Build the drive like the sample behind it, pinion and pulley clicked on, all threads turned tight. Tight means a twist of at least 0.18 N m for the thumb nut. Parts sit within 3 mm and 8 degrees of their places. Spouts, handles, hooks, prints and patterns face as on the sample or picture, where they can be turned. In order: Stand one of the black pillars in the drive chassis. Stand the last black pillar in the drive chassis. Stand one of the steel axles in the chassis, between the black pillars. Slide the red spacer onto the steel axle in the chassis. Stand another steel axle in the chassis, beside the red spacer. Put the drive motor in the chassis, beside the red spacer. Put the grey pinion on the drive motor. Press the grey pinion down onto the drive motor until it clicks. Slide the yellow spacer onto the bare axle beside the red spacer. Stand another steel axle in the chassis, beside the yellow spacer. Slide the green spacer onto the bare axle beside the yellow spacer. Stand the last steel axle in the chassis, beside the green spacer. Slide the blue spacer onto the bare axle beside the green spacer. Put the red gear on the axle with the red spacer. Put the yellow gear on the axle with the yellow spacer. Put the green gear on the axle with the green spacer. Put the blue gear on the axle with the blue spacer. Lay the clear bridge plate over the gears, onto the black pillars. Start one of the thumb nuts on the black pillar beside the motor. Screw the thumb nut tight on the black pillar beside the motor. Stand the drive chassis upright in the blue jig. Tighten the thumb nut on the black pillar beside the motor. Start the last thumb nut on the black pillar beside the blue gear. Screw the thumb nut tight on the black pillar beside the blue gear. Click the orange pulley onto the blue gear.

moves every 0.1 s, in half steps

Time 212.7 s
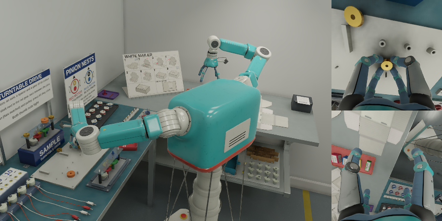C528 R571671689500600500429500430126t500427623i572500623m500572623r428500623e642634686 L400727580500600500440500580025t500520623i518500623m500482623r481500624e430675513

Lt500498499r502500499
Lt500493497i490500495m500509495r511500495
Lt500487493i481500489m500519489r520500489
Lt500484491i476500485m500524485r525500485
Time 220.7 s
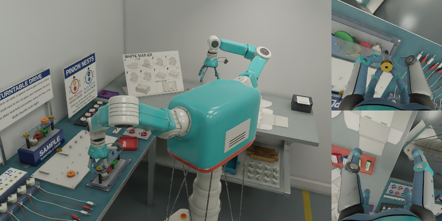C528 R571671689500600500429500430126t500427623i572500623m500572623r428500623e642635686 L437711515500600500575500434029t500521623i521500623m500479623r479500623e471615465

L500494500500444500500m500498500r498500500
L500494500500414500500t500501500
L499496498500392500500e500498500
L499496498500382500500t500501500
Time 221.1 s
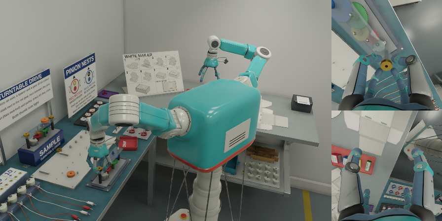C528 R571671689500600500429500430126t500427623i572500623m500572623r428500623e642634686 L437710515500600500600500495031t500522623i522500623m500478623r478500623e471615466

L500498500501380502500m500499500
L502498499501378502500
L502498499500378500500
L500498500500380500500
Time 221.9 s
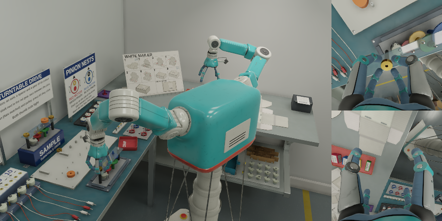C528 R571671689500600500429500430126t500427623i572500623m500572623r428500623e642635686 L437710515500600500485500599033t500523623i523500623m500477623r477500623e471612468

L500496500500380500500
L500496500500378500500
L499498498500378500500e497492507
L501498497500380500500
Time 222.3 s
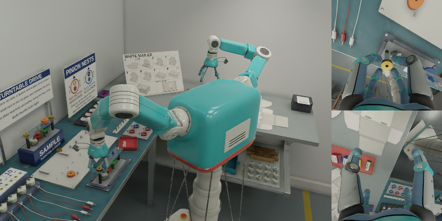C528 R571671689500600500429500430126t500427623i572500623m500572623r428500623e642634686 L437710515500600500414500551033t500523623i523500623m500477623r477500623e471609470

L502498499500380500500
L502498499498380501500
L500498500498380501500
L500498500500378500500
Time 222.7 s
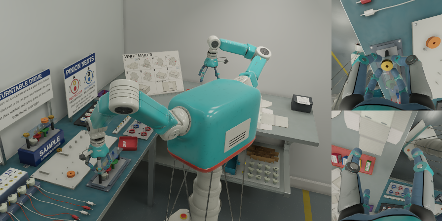C528 R571671689500600500429500430126t500427623i572500623m500572623r428500623e642634686 L437710515500600500406500466033t500523623i523500623m500477623r477500623e470607473

L500498500501382502500t500497500i497500500m500503500r503500500e501490512
L500496500501402502500i496500500m500504500r504500500
L502498499500426500500t500496500
L501498497500458500500t500496500i496500500m500504500r504500500
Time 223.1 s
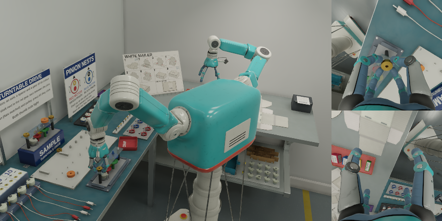C528 R571671689500600500429500430126t500427623i572500623m500572623r428500623e642634686 L437710515500600500446500416026t500519623i520500623m500480623r480500623e470604476

L500498500500490500500i496500500m500504500r504500500
L502500499500524500500t500499499i496500498m500504498r504500498
L502500499500556500500t500495497i491500495m500510495r510500495
L502500499500586500500t500492496i488500494m500512494r513500493
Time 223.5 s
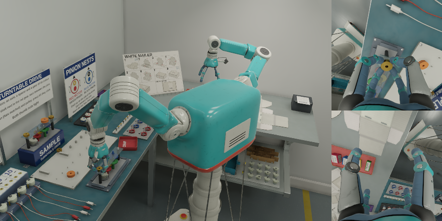C528 R571671689500600500429500430126t500427623i572500623m500572623r428500623e642634686 L437710515500600500427500432022t500517622i517500622m500482622r482500622e470605475

L500498500500608500500t500493497i489500495r512500494
L500498500500618500500
L500498500499622498500
L502498499499622498500
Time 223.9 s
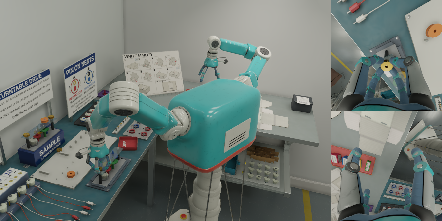C528 R571671689500600500429500430126t500427623i572500623m500572623r428500623e642634686 L437710515500600500401500512021t500517622i517500622m500483622r483500622e470608472

L502498499500620500500
L502498499500620500500
L502498499500620500500
L500498500500622500500
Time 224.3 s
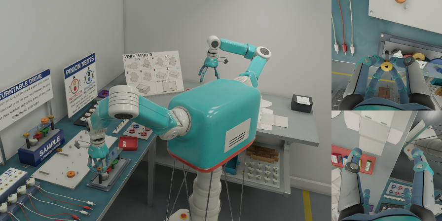C528 R571671689500600500429500430126t500427623i572500623m500572623r428500623e642634686 L437710515500600500446500584021t500517622i517500622m500483622r483500622e470610470

L500498500500620500500e500514486
L500498500500620500500
L500498500500622500500
L500498500500622500500
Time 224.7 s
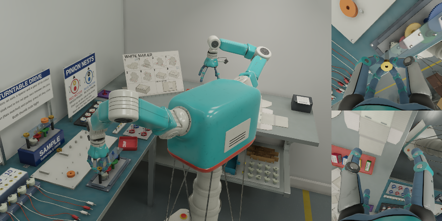C528 R571671689500600500429500430126t500427623i572500623m500572623r428500623e642634686 L437710515499600500531500595021t500517622i517500622m500483622r483500622e471612468

L502498499499620498500
L502498499499620498500
L502498499500622500500
L502498499502620499500
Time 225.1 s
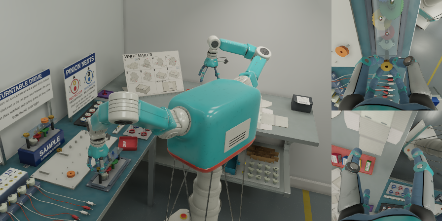C528 R571671689500600500429500430126t500427623i572500623m500572623r428500623e642634686 L437710515500600500593500536021t500517622i517500622m500483622r483500622e471613467

L500498500500620500500e500512490
L500500500500620500500
L500498500500618500500t500495498i492501497m500508497r509501497
L500498500500600500500t500498499i497500499m500503499r503500499
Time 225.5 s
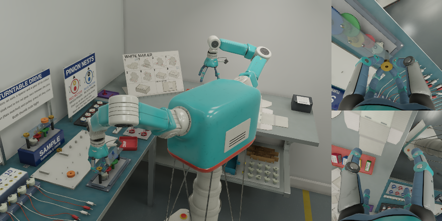C528 R571671689500600500429500430126t500427623i572500623m500572623r428500623e642634686 L437710515500600500588500453021t500517622i517500622m500483622r483500622e471615465

L500500500500574500500t500501500i501500500m500499500r499500500
L500500500500542500500t500502500i502500500m500498500r498500500
Lt500502500i502500500m500498500r498500500
hold
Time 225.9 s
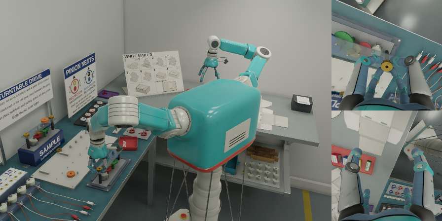C528 R571671689500600500429500430126t500427623i572500623m500572623r428500623e642634686 L437711515500600500573500432026t500519622i519500622m500481622r480500622e471615465

Lt500501500i501500500
L502496499500496500500i501500500m500499500r499500500
L502496499500474500500t500502500i502500500m500498500r498500500
L502494499500444500500t500502501i503500501m500497501
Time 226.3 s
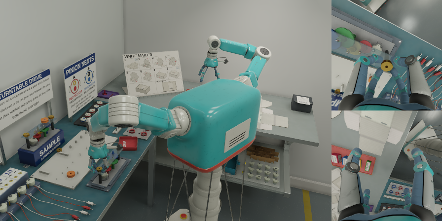C528 R571671689500600500429500430126t500427623i572500623m500572623r428500623e642634686 L437710515500600500582500442028t500521622i521500622m500479622r479500623e471615465

L500496500500414500500t500502501r498500501
L500498500500392500500t500502501r498500501
L499498498500382500500e499498503
L501496497500380500500r499500500
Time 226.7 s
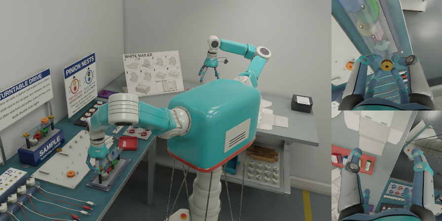C528 R571671689500600500429500430126t500427623i572500623m500572623r428500623e642634686 L437710515500600500599500517032t500523623i522500623m500477623r477500623e471614466

L502496499500378500500i501500500
L502498499500378500500
L500498500500380500500
L500498500500380500500e498496504
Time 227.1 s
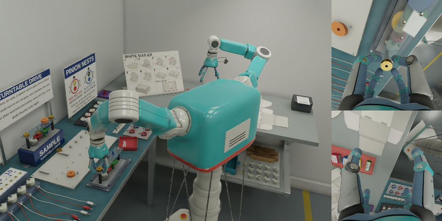C528 R571671689500600500429500430126t500427623i572500623m500572623r428500623e642634686 L437710515500600500549500587032t500523623i523500623m500477623r477500623e471612467

L500498500498380501500
L502498499498380501500
L502498499500380500500
L500496500501380502500
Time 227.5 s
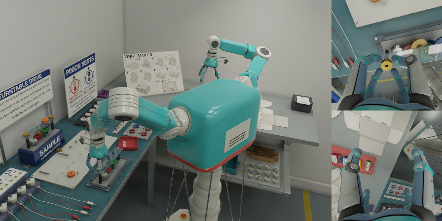C528 R571671689500600500429500430126t500427623i572500623m500572623r428500623e642634686 L437710515500600500464500593032t500523623i523500623m500477623r477500623e470611469

L499498498501378502500
L500498500500378500500e500494507
L500498500500380500500
L502496499500380500500
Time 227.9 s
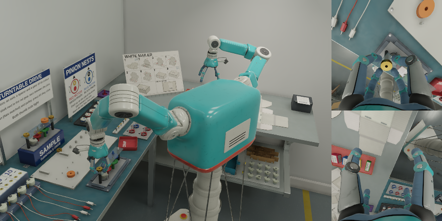C528 R571671689500600500429500430126t500427623i572500623m500572623r428500623e642635686 L437710515500600500405500531032t500523623i523500623m500477623r477500623e471609471

L502496499500380500500
L500498500500380500500
L499498498500378500500e496490512
L499498498500382500500t500496500i496500500m500504500r504500500
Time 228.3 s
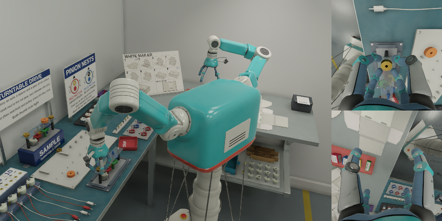C528 R571671689500600500429500430126t500427623i572500623m500572623r428500623e642634686 L437710515500600500416500446032t500523623i523500623m500477623r477500623e470606474

L502498499500402500500t500495500m500505500r505500500
L502498499500426500500t500495500i495500500m500505500r505500500
L500498500500460500500t500496500i495500500m500504500r505500500
L500498500500490500500t500497499i495500498m500506498r506500498
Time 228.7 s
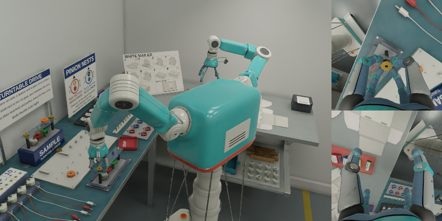C528 R571671689500600500429500430126t500427623i572500623m500572623r428500623e642634686 L437710515500600500448500415023t500518623i519500623m500481624r482500624e470604477

L502500499500524500500t500492496i488500494m500514493r512500494
L502500499500556500500t500487493i482500490m500520489r518500490
L502500499500586500500r518500490
L502498499500608500500
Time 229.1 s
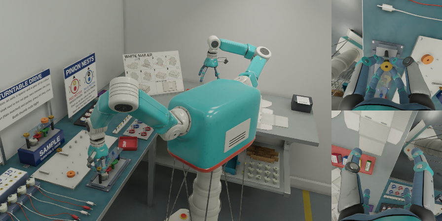C528 R571671689500600500429500430126t500427623i572500623m500572623r428500623e642634686 L437711515500600500415500448020t500516622i517500622m500483623r483500622e470605475

L502498499500618500500t500489494
L500498500500622500500
L502498499500620500500
L502498499500620500500
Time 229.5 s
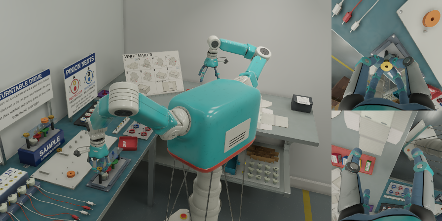C528 R571671689500600500429500430126t500427623i572500623m500572623r428500623e642634686 L437711515500600500406500533020t500516622i517500622m500483623r483500622e470608472

L502498499500622500500e500516486
L500498500500622500500
L500498500500620500500
L500498500500620500500
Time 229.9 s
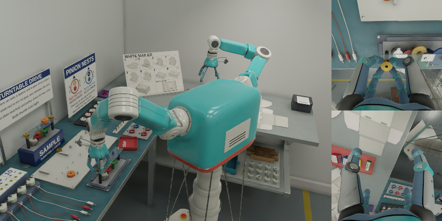C528 R571671689500600500429500430126t500427623i572500623m500572623r428500623e642634686 L437711515500600500466500594020t500516622i517500622m500483623r483500622e470611469

L500500500500620500500
L501500497500622500500
L502498499500622500500
L500498500500622500500
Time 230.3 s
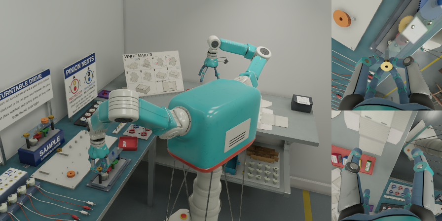C528 R571671689500600500429500430126t500427623i572500623m500572623r428500623e642634686 L437711515500600500551500586020t500516622i517500622m500483623r483500622e470612468

L500500500500620500500e500514490
L500500500500620500500
L500498500499620498500
L500498500499620498500
